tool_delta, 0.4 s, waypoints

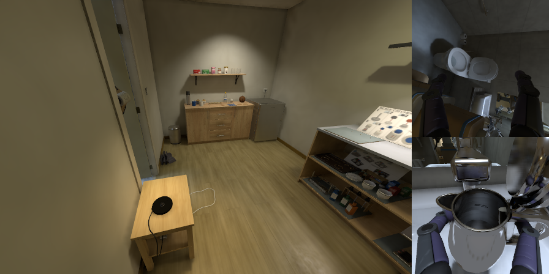R -1886 556 1209, -94 34 0, 1 1 100, 106, tips 0 -60 147, 0 62 147. L -952 476 938, -60 37 -71, -24 -93 -29, 126, tips 0 75 146, 0 -74 147. Base. Camera 615, 0 44 90, 100 0 0

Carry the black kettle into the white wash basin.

R496498516499499499485t500533500i500457501 L500500500500500500500t500500500
